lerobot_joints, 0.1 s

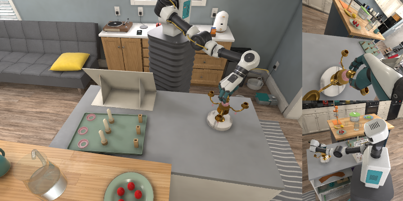R joints 62 5 29 -34 -99 100, 597 -386 181, -1 0 -100, -31 -95 0, 22, tips 6 26 123, 23 65 126, 6 61 123, -10 43 56, -22 42 51. Torso joints 462. Base. Camera 753 -1138 798, -50 54 -68, 75 66 -3
{"j1.pos": 62.0, "j2.pos": 4.6, "j3.pos": 29.1, "j4.pos": -34.2, "j5.pos": -99.5, "j6.pos": 100.2, "grip.pos": 23, "thumb_x.pos": 6.3, "thumb_y.pos": 26.0, "thumb_z.pos": 123.4, "index_x.pos": 23.3, "index_y.pos": 65.1, "index_z.pos": 126.0, "middle_x.pos": 5.6, "middle_y.pos": 60.8, "middle_z.pos": 122.8, "ring_x.pos": -10.1, "ring_y.pos": 43.4, "ring_z.pos": 55.6, "little_x.pos": -21.9, "little_y.pos": 41.7, "little_z.pos": 50.8, "t1.pos": 462.0, "forward.pos": 0.0, "left.pos": 0.0, "turn_left.pos": 0.0}

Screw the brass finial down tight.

{"j1.pos": 62.1, "j2.pos": 4.7, "j3.pos": 29.0, "j4.pos": -34.1, "j5.pos": -99.4, "j6.pos": 100.2, "grip.pos": 38, "thumb_x.pos": 14.4, "thumb_y.pos": 19.2, "thumb_z.pos": 124.4, "index_x.pos": 23.3, "index_y.pos": 72.5, "index_z.pos": 126.0, "middle_x.pos": 5.6, "middle_y.pos": 70.2, "middle_z.pos": 124.9, "ring_x.pos": -10.1, "ring_y.pos": 41.8, "ring_z.pos": 59.7, "little_x.pos": -21.4, "little_y.pos": 40.1, "little_z.pos": 53.8, "t1.pos": 462.0, "forward.pos": 0.0, "left.pos": 0.0, "turn_left.pos": 0.0}
